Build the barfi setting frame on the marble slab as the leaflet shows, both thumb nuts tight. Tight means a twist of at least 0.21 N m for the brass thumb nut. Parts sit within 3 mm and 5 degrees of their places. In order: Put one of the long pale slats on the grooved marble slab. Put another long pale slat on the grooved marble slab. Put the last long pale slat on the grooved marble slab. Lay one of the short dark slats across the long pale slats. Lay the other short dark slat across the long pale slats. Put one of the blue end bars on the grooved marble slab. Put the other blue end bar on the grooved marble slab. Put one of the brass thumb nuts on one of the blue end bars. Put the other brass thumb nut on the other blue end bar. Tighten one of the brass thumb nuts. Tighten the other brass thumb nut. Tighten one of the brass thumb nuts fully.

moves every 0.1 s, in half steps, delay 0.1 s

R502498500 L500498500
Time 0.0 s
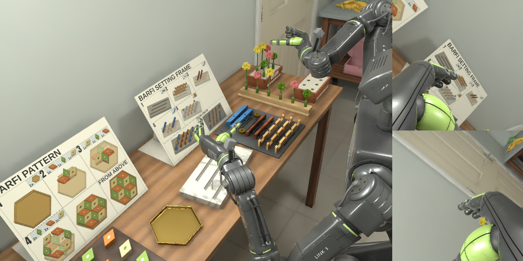C536 R570630576422497562562495578096t515488623i521606624m504606625r487607622l472604602e648613566 L506656479529489595595490470096t515512623i521394624m504394625r487393622l472396602e542724394

B500504499
B500513496
R499498496 L501500496 B501526493
B501539489
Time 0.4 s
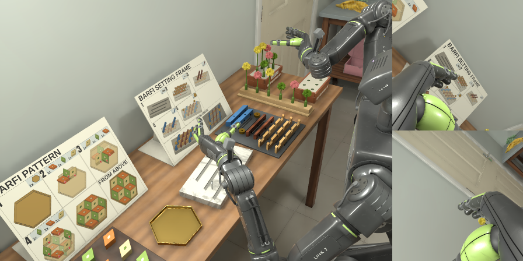C536 R570631574423497563563496577096t515488623i521606624m504606625r487607622l472604602e647613561 L504656477530490595594490469096t515512623i521394624m504394625r487393622l472396602e539724390

B501549486
B501556484
B502560484
B502561483
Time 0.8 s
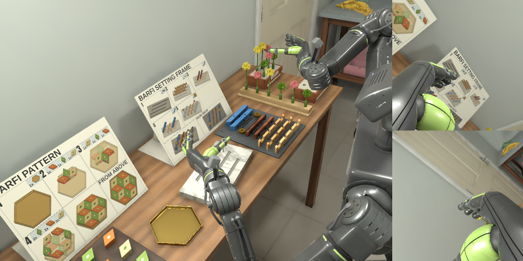C536 R564630553425497567567495574096t515488623i521606624m504606625r487607622l472604602e642613539 L495656459534489593593490465096t515512623i521394624m504394625r487393622l472396602e526724372

B502558483
B502553485
B501546488
B501536490
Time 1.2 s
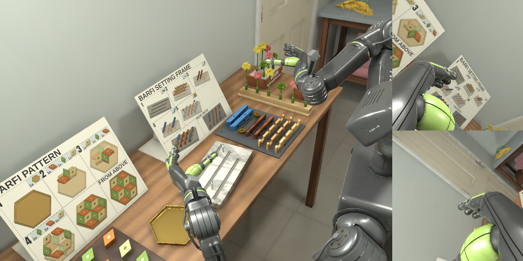C536 R558630534429497570570495571096t515488623i521606624m504606625r487607622l472604602e636613517 L485656444539489592591490460096t515512623i521394624m504394625r487393622l472396602e513724356

B500523493
B500510497
hold
hold
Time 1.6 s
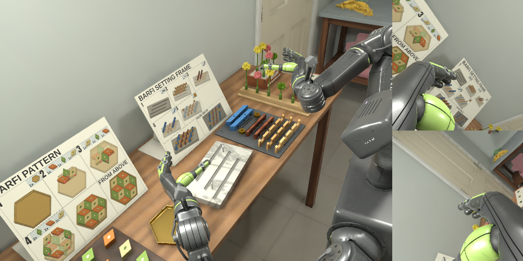C536 R557630530430497571571495570096t515488623i521606624m504606625r487607622l472604602e634613512 L483656441540489591591490459096t515512623i521394624m504394625r487393622l472396602e509724352

hold
hold
hold
hold
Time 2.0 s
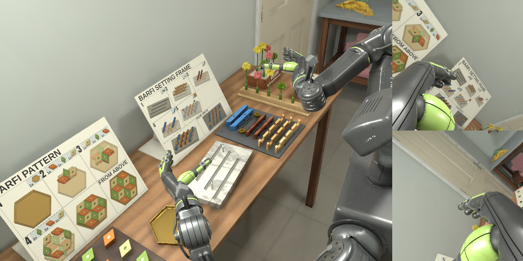C536 R557630530429497571571495570096t515488623i521606624m504606625r487607622l472604602e634613511 L483656440540489591591490459096t515512623i521394624m504394625r487393622l472396602e509724352

hold
hold
Rm500499500
Ri498500500m500488501r500494501l500499500
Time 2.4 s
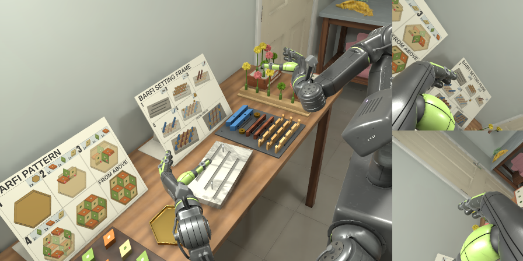C536 R557630530429497571571495570096t515488623i521606624m504606625r487607622l472604602e634613511 L483656441540489591591490459096t515512623i521394624m504394625r487393622l472396602e509724352

Ri496500500m500457488r500467498l502482507
Ri495500500m502442464r502438474l505451500
Ri496500500m502454454r502443453l507437475
Rm502478464r503467451l505454453
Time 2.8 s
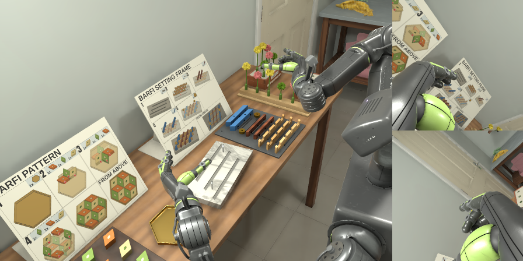C536 R557630530429497571571495570074t515488623i516605624m505549594r488547599l475557603e634613511 L483656441540489591591490459096t515512623i521394624m504394625r487393622l472396602e509724352

Rr502492470l503481460
Rm500498493r500499490l500499479
Rm500500495l501500496
R502498500t500510501i500485501r500501496l501501496
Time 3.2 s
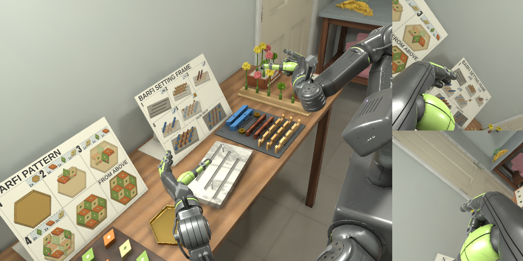C536 R557630530429497571571495570072t515488623i515605624m506543576r490540570l478538562e634613511 L483656441540489591591490459096t515512623i521394624m504394625r487393622l472396602e509724352

R506498503t500512501i500483501
Rt500513501i500485501
Rt500512500i500487500r500500499
R502500500t500513500i500486500
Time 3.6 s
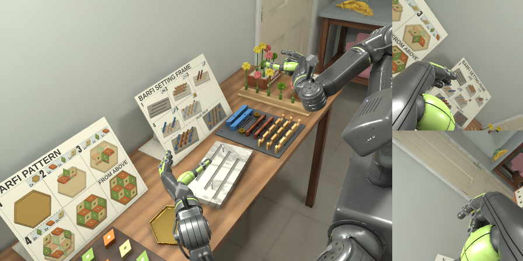C536 R558630531429497571571495570048t515502624i515587625m506544574r490540566l479539559e635613512 L483656441540489591591490459096t515512623i521394624m504394625r487393622l472396602e509724352

Rt500513500i500488500
Rt500512500i500488500
Rt500511500i500489500
Rt500509500i500488500
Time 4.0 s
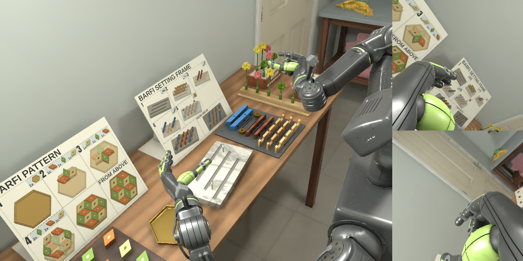C536 R558630531429497571571495570026t515517624i516571625m506544574r490540566l479539559e635613512 L483656441540489591591490459096t515512623i521394624m504394625r487393622l472396602e509724352

R502496498t500509500i500495500
Rt500510500i500495500
Rt500502499i500496499
Rt501512497i502484496m500500498r500500498l500500499
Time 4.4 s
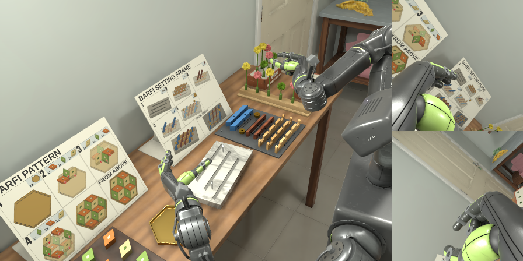C536 R558630531429497571571495570012t515527624i516563625m506544574r490540566l479539559e635613512 L483656441540489591591490459096t515512623i521394624m504394625r487393622l472396602e509724352

Rt500502499i500498499m501500500r500500499l500500501
Rt501515497i502488496m500500499r500500498l500500499
R500500500t499499501i498508502m500500501r500500501l500500501
R500504502496498499500t500505499i500495499m500500499r500500499l500500499
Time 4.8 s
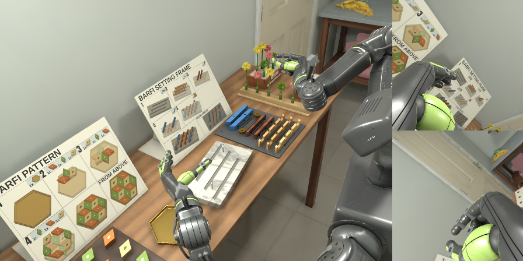C536 R558630531429497571571495570000t516537622i517553623m506544573r490540565l479539559e635613512 L483656441540489591591490459096t515512623i521394624m504394625r487393622l472396602e509724352

R497512504490496498500t499494502i498509503m500500501r500500501
R495522507486496500500l500500501
R490532509480494499500l500500501e504510511
R488540508474490498500e510514514
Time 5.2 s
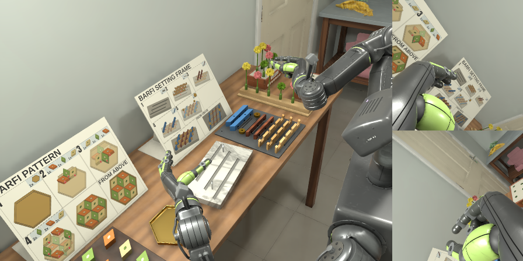C536 R557635532427505568568502573006t515531624i515561625m506544574r490540566l478539560e636615514 L483656441540489591591490459096t515512623i521394624m504394625r487393622l472396602e509724352

R487546504468488499500e513518518
R486556500462486500500i500501500e514522523
R483564495455484500500e516526525
R482568489451480502500e520532528
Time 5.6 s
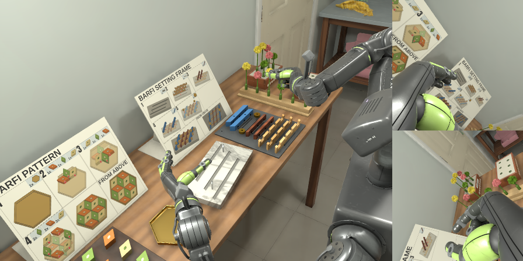C536 R553648532421522557561523576007t515531624i515562625m506544574r490540566l478539560e638620518 L483656441540489591591490459096t515512623i521394624m504394625r487393622l472396602e509724352

R479570478444478505500e521536530
R477570466438478508500e521542532
R476564451435478511500e521546532
R476556439430476516500e523550530
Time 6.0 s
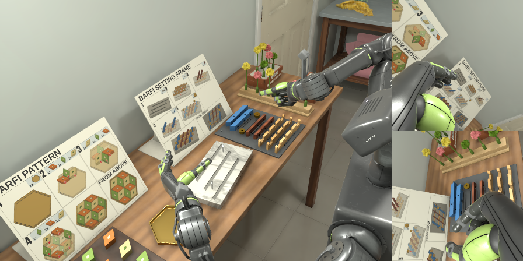C536 R547664524412537529547559566008t515531624i515562625m506544574r490540566l478539560e642628525 L483656441540489591591490459096t515512623i521394624m504394625r487393622l472396602e509724352

R474542427424476519500e525556535
R475522419419476525500e525562533
R476500415414476530500e528568529
R478472413409480535500e528570527
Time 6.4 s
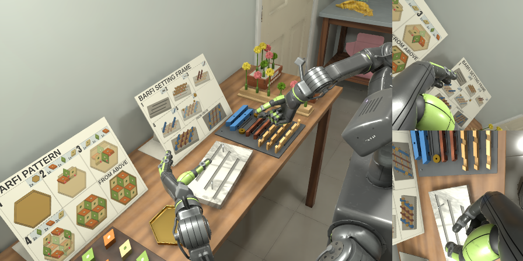C536 R541669505404526494524594525008t515531624i515562625m506544574r490540566l478539560e647640531 L483656441540489591591490459096t515512623i521394624m504394625r487393622l472396602e509724352

R483446420404482540500e526578525
R488420437401486544500
R495410457401494536500
R501414472399498523500
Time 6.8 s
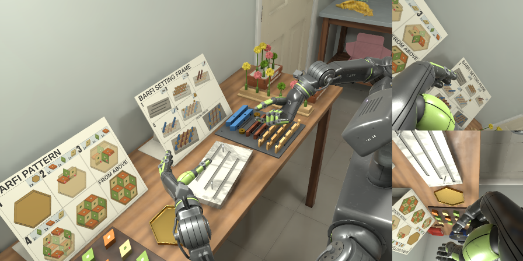C536 R539653491403487481497590456008t515531624i515562625m506544574r490540566l478539560e652655536 L483656441540489591591490459096t515512623i521394624m504394625r487393622l472396602e509724352

R502418486396500513500
R501418506395504508500
R502416527391506506500
R502422549390508505500
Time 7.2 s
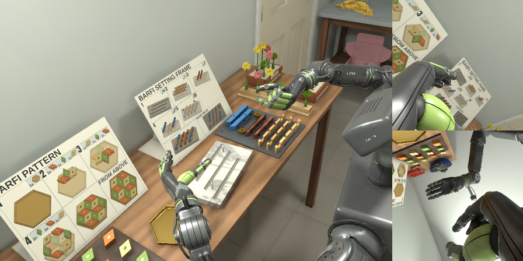C536 R539634493404473501490531406008t515531624i515562625m506544574r490540566l478539560e654663537 L483656441540489591591490459096t515512623i521394624m504394625r487393622l472396602e509724352

R502434569390510503500
R503448588391512500500
R505466600389512497500
R506488609389512495500
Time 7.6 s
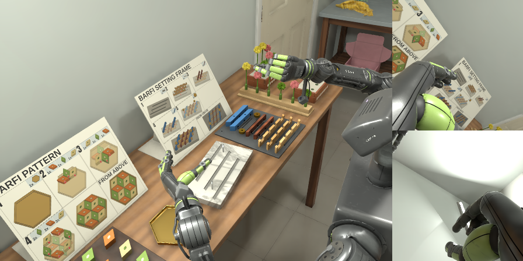C536 R539624512405487528481452414008t515531624i515562625m506544574r490540566l478539560e656671537 L483656441540489591591490459096t515512623i521394624m504394625r487393622l472396602e509724352

R507510611392514492500
R508530609392514490500
R509552601395514486500
R511568591397512484500
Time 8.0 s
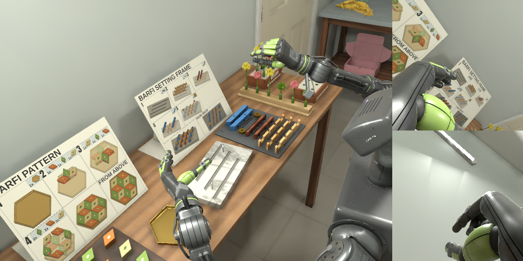C536 R540632536409522534469408477008t515531624i515562625m506544574r490540566l478539560e658678536 L483656441540489591591490459096t515512623i521394624m504394625r487393622l472396602e509724352

R514584575399512483500
R517594558402512479500
R518600540406510478500
R521600522413506477500e514520490
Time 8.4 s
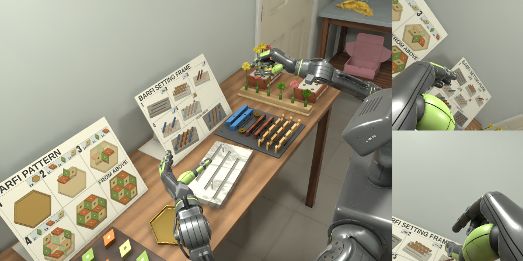C536 R544653549416554512457423546008t515531624i515562625m506544574r490540566l478539560e660685534 L483656441540489591591490459096t515512623i521394624m504394625r487393622l472396602e509724352

R524598504415504475500
R526592490419504474500
R530582481436502471500
R533570483478498462500
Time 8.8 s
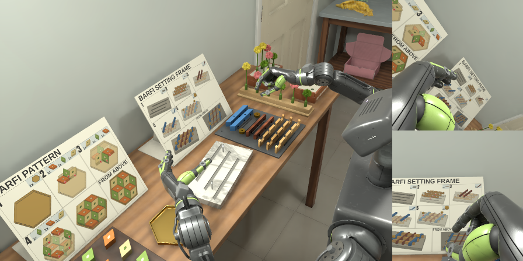C536 R550674547428566478448470580008t515531624i515562625m506544574r490540566l478539560e663690532 L483656441540489591591490459096t515512623i521394624m504394625r487393622l472396602e509724352

R538560490514494454500
R543552495527490452500
R545546498524488453500e493500503
R545540498522488457500e493502503
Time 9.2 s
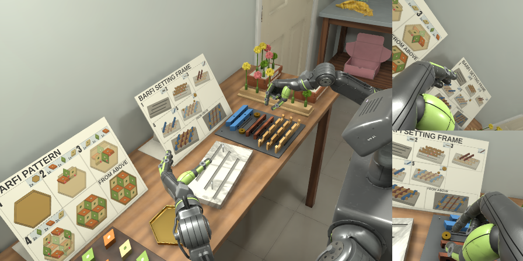C536 R560688546456588485435480573008t515531624i515562625m506544574r490540566l478539560e663690532 L483656441540489591591490459096t515512623i521394624m504394625r487393622l472396602e509724352

R543532499519488461500e495498503
R541528497516488464500e493496503
R537522496514488468500e493494503
R533516498511490471500e497500504
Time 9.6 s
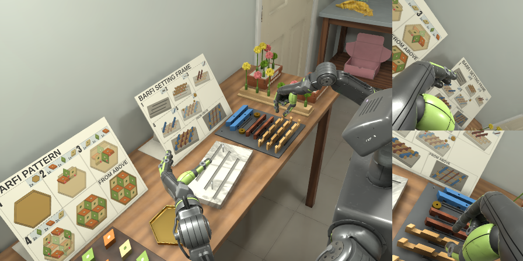C536 R570695546482598494424490564008t515531624i515562625m506544574r490540566l478539560e662691533 L483656441540489591591490459096t515512623i521394624m504394625r487393622l472396602e509724352

R531512497508492475500e495498503
R527510496507494481500e500498500
R521508497505494485500e500496500
R514504498504496489500
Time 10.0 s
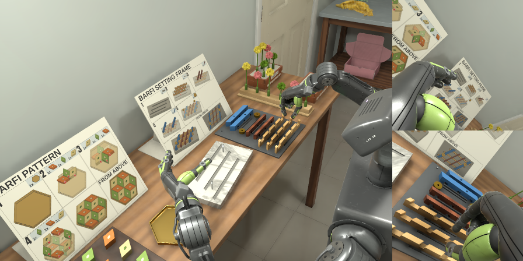C536 R577698546497600499420498560008t515531624i515562625m506544574r490540566l478539560e662691533 L483656441540489591591490459096t515512623i521394624m504394625r487393622l472396602e509724352

R508500499503498492500
hold
hold
hold
hold
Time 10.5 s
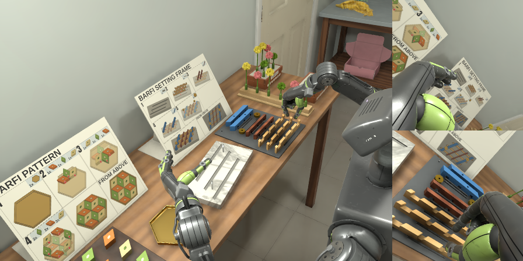C536 R578698546500600500419500559008t515531624i515562625m506544574r490540566l478539560e662690533 L483656441540489591591490459096t515512623i521394624m504394625r487393622l472396602e509724352

R498498498
hold
R499498496
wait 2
R498518500
R497538504
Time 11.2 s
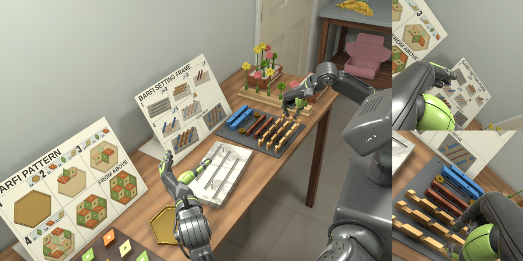C536 R578698546500600500419500559008t515531624i515562625m506544574r490540566l478539560e662691533 L483656441540489591591490459096t515512623i521394624m504394625r487393622l472396602e509724352

R497548504
R497548504
R499548504
R499548504
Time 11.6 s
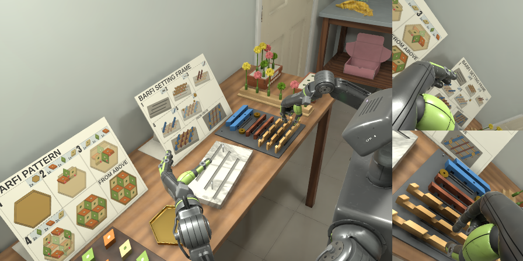C536 R577709547500600500419500559008t515531624i515562625m506544574r490540566l478539560e664697530 L483656441540489591591490459096t515512623i521394624m504394625r487393622l472396602e509724352

R498544502
R498536500t500504500i500495500
R500530498
R500524498t500504500
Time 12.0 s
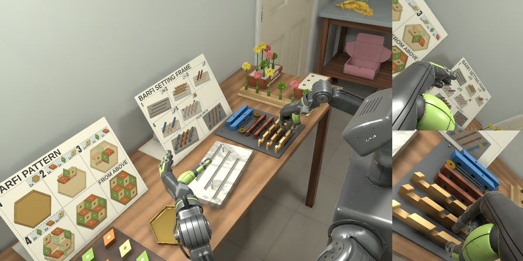C536 R577718548500600500419500559005t515532624i515560626m506544574r490540566l478539560e666702527 L483656441540489591591490459096t515512623i521394624m504394625r487393622l472396602e509724352

R500512498t500504500i501495500
Rt500504500i501495500
Rt500501499i500498499
Rt501506498i501494497m500500499r500500499l501500499
